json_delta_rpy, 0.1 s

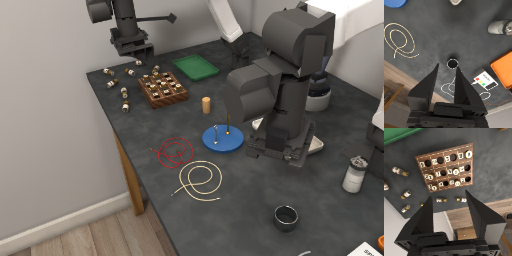R 399 -297 127, -2 2 -100, 5 100 2, 75. L 330 259 143, -3 -3 -100, -59 81 0, 40. Camera 669 605 556, -32 -73 -60, -90 44 -6

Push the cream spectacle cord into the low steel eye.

{"left": {"position": {"x": 13.8, "y": -7.4, "z": -6.3}, "rotation": {"roll": 0.2, "pitch": 0.1, "yaw": 7.3}}}
